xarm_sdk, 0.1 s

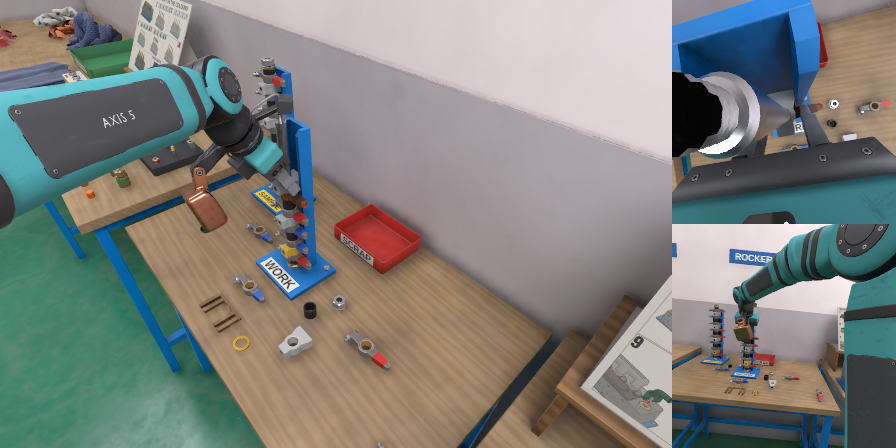R 653 447 239, 50 5 -87, 10 -99 0, 43. Base. Camera 406 -83 633, 43 63 -65, 82 -57 0
arm.set_servo_cartesian([652.8, 447.4, 238.6, 179.8, -30.0, 6.1])
arm.set_gripper_position(333)
base.move(0.0, 0.0, 0.0)

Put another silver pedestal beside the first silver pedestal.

arm.set_servo_cartesian([653.2, 447.5, 238.0, 179.6, -29.9, 6.2])
arm.set_gripper_position(24)
